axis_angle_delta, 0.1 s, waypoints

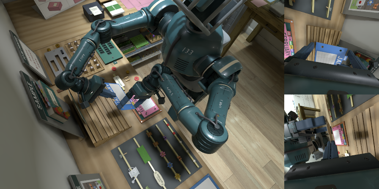R 454 8 232, -69 35 -63, 67 -1 -74, 0. L 412 79 210, 68 -1 -74, 74 -1 68, 110. Base. Camera 609 367 936, -33 -37 -87, -83 55 9

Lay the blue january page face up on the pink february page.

right position: 0.0 0.0 0.1
left position: 0.2 0.0 -0.2; gripper: 9.6
base: 0.0 0.0 0.0
